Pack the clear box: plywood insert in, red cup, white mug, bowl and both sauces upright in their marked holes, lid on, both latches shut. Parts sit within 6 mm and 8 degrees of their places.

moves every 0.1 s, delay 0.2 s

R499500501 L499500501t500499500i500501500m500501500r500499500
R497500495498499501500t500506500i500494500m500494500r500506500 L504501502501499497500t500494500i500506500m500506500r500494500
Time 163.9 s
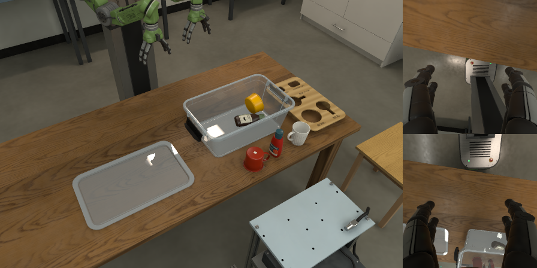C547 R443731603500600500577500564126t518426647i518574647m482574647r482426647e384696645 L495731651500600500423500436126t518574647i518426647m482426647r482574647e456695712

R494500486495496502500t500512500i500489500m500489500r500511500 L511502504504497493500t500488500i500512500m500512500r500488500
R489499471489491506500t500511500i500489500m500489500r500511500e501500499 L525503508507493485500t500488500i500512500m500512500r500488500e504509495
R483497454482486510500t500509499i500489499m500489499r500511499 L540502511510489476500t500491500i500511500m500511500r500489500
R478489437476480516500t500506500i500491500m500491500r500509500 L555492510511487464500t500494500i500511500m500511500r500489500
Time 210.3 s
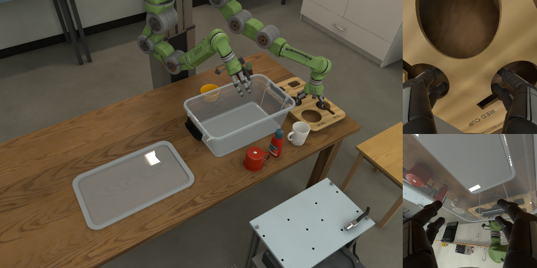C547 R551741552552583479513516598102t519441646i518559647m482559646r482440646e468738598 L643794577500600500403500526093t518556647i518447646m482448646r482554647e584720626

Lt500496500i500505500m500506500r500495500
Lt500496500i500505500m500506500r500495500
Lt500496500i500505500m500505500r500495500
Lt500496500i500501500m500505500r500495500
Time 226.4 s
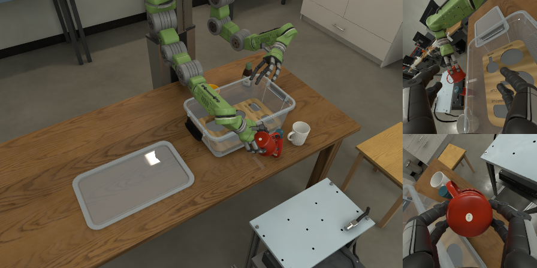C547 R562755480569570517479541411066t519458646i518540646m482539646r482459646e487712540 L570725548447543427459563566112t518564646i518436647m482436647r482564646e554734644

R504460544511503475500 L522488512494507528500
R502463549513500477500 L514491506495506525500
R500466551514496479500 L505493500497505519500
R496470552515490481500 L496497495499503510500
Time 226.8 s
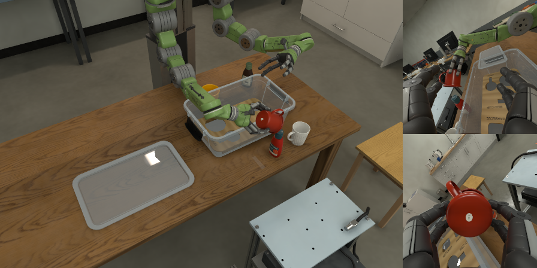C547 R565738496590538519492558419066t519458646i518540646m482539646r482460646e478725553 L580720553429510430441546567112t518564646i518436647m482436647r482564646e565733643

R494473552515486482500 L491499493
R493476548513484484500 L493499495
R492481543511484486500 L497499499
R493485536509485488500
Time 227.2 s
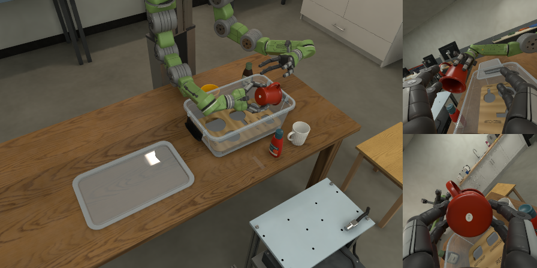C547 R564725519593508536520572433066t519458646i518540646m482539646r482460646e474733564 L579718551426500433438539569112t518564646i518436647m482436647r482564646e567733641

R494490529507487491500
R496493519505491494500
R497495512503494496500
hold
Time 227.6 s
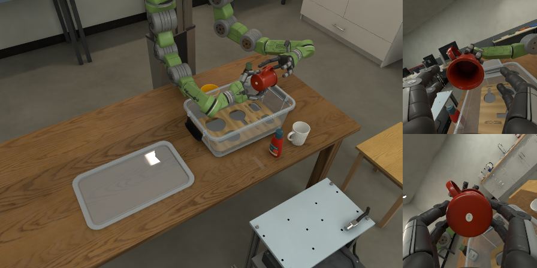C547 R561719533584489553542574447066t519458646i518540646m482539646r482460646e474735568 L579718551426500433438539569112t518564646i518436647m482436647r482564646e567733641

hold
hold
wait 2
L499500501
hold
